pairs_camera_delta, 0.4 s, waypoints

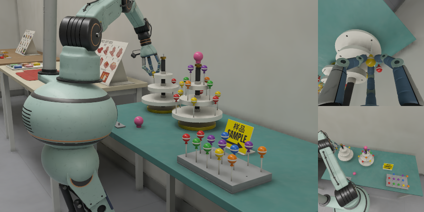R -30 -178 2018, 25 96 12, 76 -27 59, 21, tips 0 -19 146, 15 9 146, -16 9 147. Base. Camera 499, 0 -97 -24

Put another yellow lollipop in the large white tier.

position x=-2 y=+7 z=+4 rotation rx=+0.2 ry=+0.0 rz=-0.1 grip=-14 thumb thumb_x=+0 thumb_y=+8 thumb_z=-4 index index_x=-10 index_y=-5 index_z=-4 middle middle_x=+11 middle_y=-6 middle_z=-6
